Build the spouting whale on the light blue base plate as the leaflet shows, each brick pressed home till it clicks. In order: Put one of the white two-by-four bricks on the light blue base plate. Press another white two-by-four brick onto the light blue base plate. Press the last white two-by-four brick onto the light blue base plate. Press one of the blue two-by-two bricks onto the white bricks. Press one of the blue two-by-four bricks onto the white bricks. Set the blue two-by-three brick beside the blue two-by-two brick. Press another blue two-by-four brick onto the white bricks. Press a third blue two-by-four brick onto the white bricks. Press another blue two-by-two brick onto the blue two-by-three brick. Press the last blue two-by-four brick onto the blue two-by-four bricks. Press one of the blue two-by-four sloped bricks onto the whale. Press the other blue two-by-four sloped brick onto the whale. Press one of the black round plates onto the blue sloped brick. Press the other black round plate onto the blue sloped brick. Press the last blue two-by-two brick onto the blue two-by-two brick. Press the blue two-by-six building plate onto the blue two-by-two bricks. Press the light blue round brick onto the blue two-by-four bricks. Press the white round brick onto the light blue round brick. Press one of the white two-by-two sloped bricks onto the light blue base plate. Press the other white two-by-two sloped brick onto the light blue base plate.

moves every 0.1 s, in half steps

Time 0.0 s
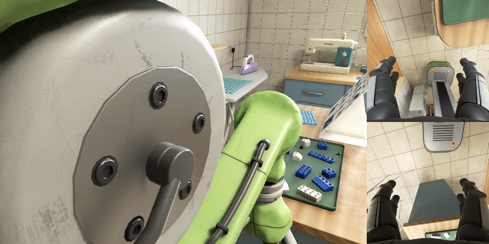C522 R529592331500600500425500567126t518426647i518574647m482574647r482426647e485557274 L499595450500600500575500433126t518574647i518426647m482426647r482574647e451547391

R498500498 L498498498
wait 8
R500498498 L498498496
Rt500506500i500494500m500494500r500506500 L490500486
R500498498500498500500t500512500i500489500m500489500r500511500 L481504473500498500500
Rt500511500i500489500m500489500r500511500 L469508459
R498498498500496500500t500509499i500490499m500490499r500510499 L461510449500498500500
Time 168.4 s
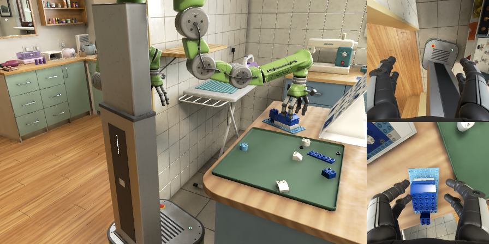C522 R631610555500600500416500446073t519455647i518545646m482544647r482456647e557560538 L461612618500600500580500441126t518574647i518426647m482426647r482574647e408572567

R463496469
R475500479
R488502492
R496506498
R500512500
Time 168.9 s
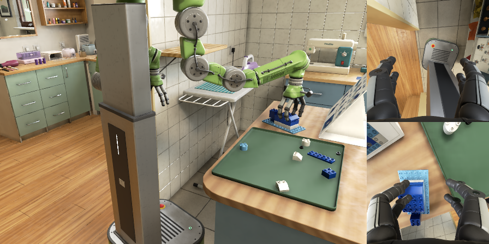C522 R626610550500600500416500446073t518455647i518545646m482544647r482456647e552562535 L461612618500600500580500441126t518574647i518426647m482426647r482574647e408572567

R500516500
R498518500
R496526500
R496534498r500498501
R496540498r500497502
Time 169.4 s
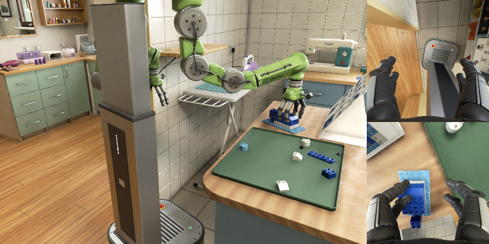C522 R626613550502600502416503446073t518455647i518545646m482544647r482456645e551564535 L460612618500600500580500441126t518574647i518426647m482426647r482574647e408572567

R496544500
R494552500
R494558498r500496504
R494558498r500495505
R494552498r500495506
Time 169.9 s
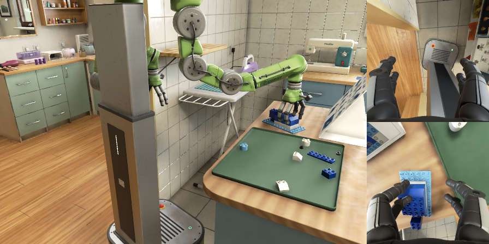C522 R627614550506600505416508446073t519455647i518545646m482544647r482457643e550566534 L459612618500600500580500441126t518574647i518426647m482426647r482574647e408572567

R496516500r500495506
R496482500r500494507
R500480502
hold
Rr500502499
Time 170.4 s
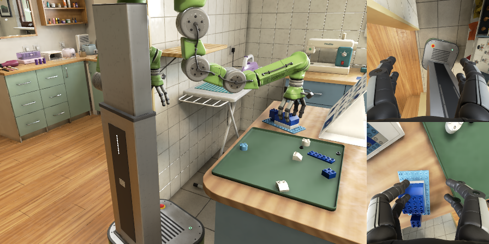C522 R627611550500600501416501446073t518455647i518545646m482544647r482451650e552563535 L461612618499600500580501441126t518574647i518426647m482426647r482574647e408572567

Rr500504497
Rr500504497
R498498500
R500494500
R500482500
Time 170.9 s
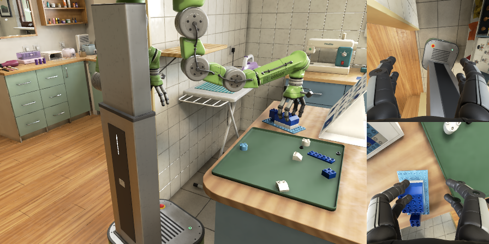C522 R626610550500600500416500446073t518455647i518545646m482544647r482456647e552562536 L461612618500600500580500441126t518574647i518426647m482426647r482574647e408572567

R498480500
hold
R496496500
hold
R498498500
Rt500498500i500502500m500502500r500498500
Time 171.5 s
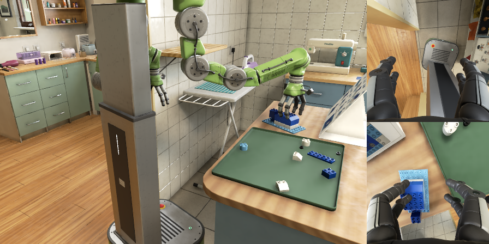C522 R626608550500600500416500446073t518455647i518545646m482544647r482455647e552561536 L461612618500600500580500441126t518574647i518426647m482426647r482574647e408572567

Rt500491502i500509502m500509502r500491502
Rt500483502i500519502m500519502r500481502
Rt500475500i500524500m500524500r500476500
Rt500483499i500519498m500520498r500481498
Rt500488498
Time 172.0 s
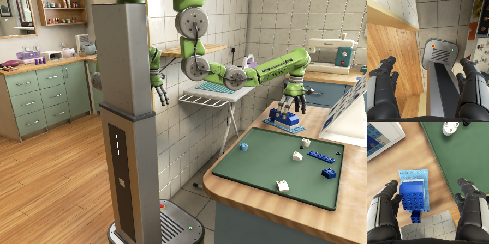C522 R626608550500600500416500446126t519429648i518571647m482572648r482429648e552561536 L461612618500600500580500441126t518574647i518426647m482426647r482574647e408572567

hold
Rt500498499
hold
R500494494500496500500t500506500i500494500m500494500r500505500
R504486486500490500500t500511500i500489500m500489500r500511500
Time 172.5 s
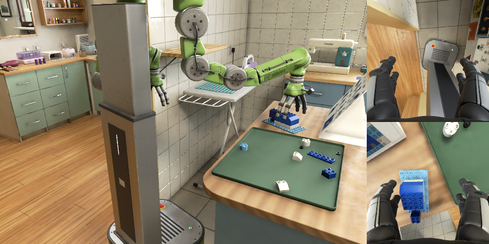C522 R626607549500600500417500444124t519429647i518569647m482570647r482430647e552561535 L461612618500600500580500441126t518574647i518426647m482426647r482574647e408572567

R513482470500486500500t500511500i500488500m500489500r500511500
R521482451500486500500t500509499i500489499m500490499r500510499
R528486433500486498500t500506499i500489499m500490499r500510499
R534492419500484498500t500505500i500488500m500490500r500511500
R536498413500484500500t500506500i500487499m500488500r500512500
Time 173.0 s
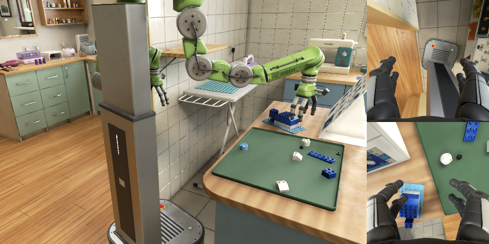C522 R634604533500600500426500433092t519443647i518550646m482553647r482448647e558556530 L461612618500600500580500441126t518574647i518426647m482426647r482574647e408572567

R538500411498484500500t500508500i500487494m500488498r500512497
R538506413498484500500t500508500i500487489m500489494r500512492
R538512415500486498500t500509500i500487486m500488487r500513486
R536520417500486498500t500509497i500489490m500488486r500512487
R534528419498486498500t500509493i500490495m500489490r500510492
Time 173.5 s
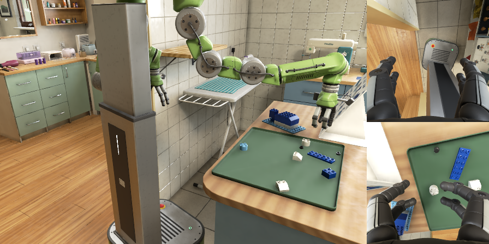C522 R645608509499600500437499423056t518457645i518529631m482532633r482469632e568551520 L461612618500600500580500441126t518574647i518426647m482426647r482574647e408572567

R532536425498484498500t500509490i500491499m500490496r500510497
R528546435500484498500t500512487i500495500r500506499
R519548450500486498500t500511491i500495500m500495500r500505500
R513542470498488496500t500509495m500495500r500504500
R506528484498492496500t500508499i500498500
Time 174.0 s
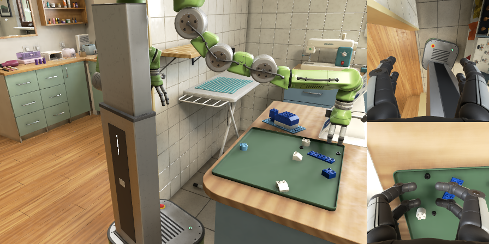C522 R651620495499600500447500415031t518474631i518521631m482522631r482478631e577547512 L461612618500600500580500441126t518574647i518426647m482426647r482574647e408572567

Rt500502499i500499499m500499499r500501499
Rt500506497i500491496m500492496r500508496
Rt500501500i500501500m500499500r500501500
Rt500502499i500497499m500497499r500503499
R498508502t500501501i500504502m500503502r500497502
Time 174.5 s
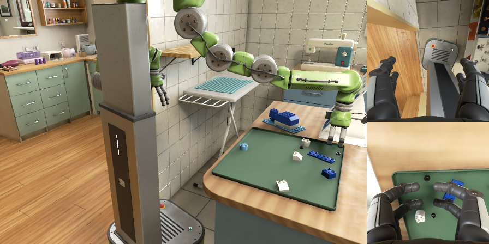C522 R652621495500600500448500415023t518479629i518517629m482518629r482482629e577547512 L461612618500600500580500441126t518574647i518426647m482426647r482574647e408572567

R498522502t500501501
R498530502
R498530502
R498524500
R498516500
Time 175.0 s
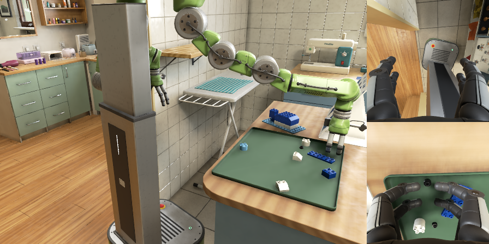C522 R652629495500600500448500415025t518479631i518520631m482520631r482480630e578548511 L461612618500600500580500441126t518574647i518426647m482426647r482574647e408572567

R498510500
R496508502
R498504500t500506500i500495500m500495500r500505500
R498502500
Rt500505500i500495500m500495500r500505500
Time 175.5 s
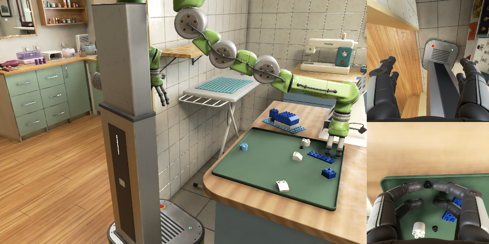C522 R652631495500600500448500415015t518485631i518516631m482516631r482484631e579548511 L461612618500600500580500441126t518574647i518426647m482426647r482574647e408572567

Rt500503500i500495500m500495500r500505500
Rt500502500i500496500m500496500r500504500
Rt500503500i500499500
Rt500501498i500495497m500496498r500504498
R498490500
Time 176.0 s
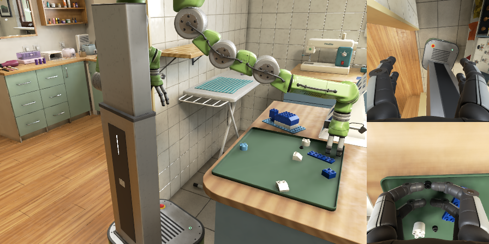C522 R652630495500600500448500415010t518487630i518513630m482510630r482490630e579548511 L461612618500600500580500441126t518574647i518426647m482426647r482574647e408572567

R496472500t500503498i500493497m500495498r500505498
R490462506500514500500m500496498r500504498
R476464517500542500500t500505498i500493497m500496498r500504498
R467466531500562500500t500506497i500491496m500496498r500504498
R463468545500568500500t500507497i500490496m500495498r500505498
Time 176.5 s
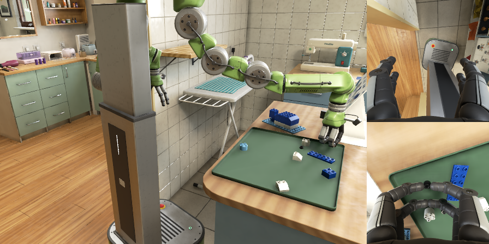C522 R647621499501600500423500437010t518486631i518512631m482506628r482494628e572553514 L461612618500600500580500441126t518574647i518426647m482426647r482574647e408572567

R465470553500570502500i500489495m500495498r500505498
R468474559502570502500i500490496m500496499r500504499
R472476563502570502500t500505497i500492496m500498499r500502499
R476480565500568502500t500504498i500494497m500499500r500501500
R480482566500568500500t500503498i500495497m500501500r500499500
